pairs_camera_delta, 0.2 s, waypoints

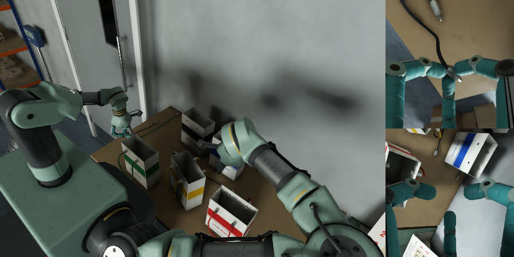R 118 90 769, 4 29 96, 64 -74 20, 40, tips 0 -28 133, 24 14 133, -24 14 133. L -336 36 1209, -5 72 69, 83 41 -37, 10, tips 0 15 132, 10 -8 132, -9 -7 131. Base. Camera 1801, 6 -73 -68

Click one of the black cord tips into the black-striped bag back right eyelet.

R: position x=+0 y=+0 z=+0 grip=+1 thumb thumb_x=+0 thumb_y=-1 thumb_z=+0 index index_x=+0 index_y=+0 index_z=-1 middle middle_x=+0 middle_y=-1 middle_z=-1 | L: position x=+31 y=-62 z=+0 rotation rx=+1.8 ry=+0.6 rz=-0.5 grip=-10 thumb thumb_x=+0 thumb_y=-5 thumb_z=-3 index index_x=-4 index_y=+5 index_z=-3 middle middle_x=+2 middle_y=+3 middle_z=-2 | base forward=+0 left=+0 turn_left=+0.0
